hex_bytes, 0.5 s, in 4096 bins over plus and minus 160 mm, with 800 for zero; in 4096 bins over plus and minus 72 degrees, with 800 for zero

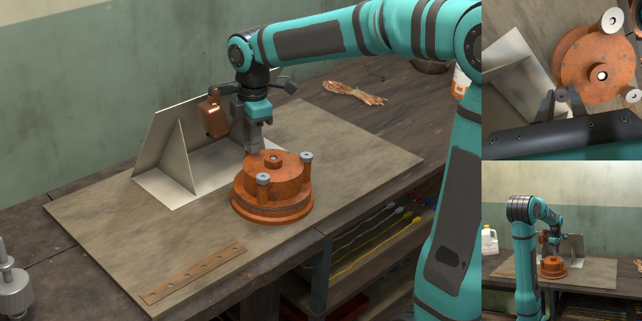R 26 718 1185, 0 100 0, 41 0 -91, 27. Camera 841, 0 54 84, 100 0 0

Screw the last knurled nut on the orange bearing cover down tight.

8047FA8038028014C59E5
